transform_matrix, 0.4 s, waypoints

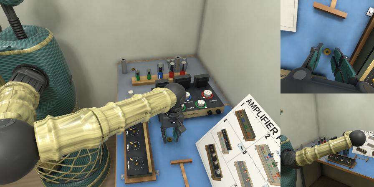R 673 -408 34, 0 0 -100, -100 3 0, 35. Base. Camera 526 -875 685, 5 76 -64, 99 -11 -5
matrix: -0.028 -1.000 -0.002 0.673 -1.000 0.028 -0.001 -0.408 0.001 0.002 -1.000 0.034; gripper: 0.035
base: 0.000 0.000 0.000

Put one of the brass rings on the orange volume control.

matrix: -0.028 -1.000 0.000 0.673 -1.000 0.028 -0.002 -0.408 0.002 0.000 -1.000 0.019
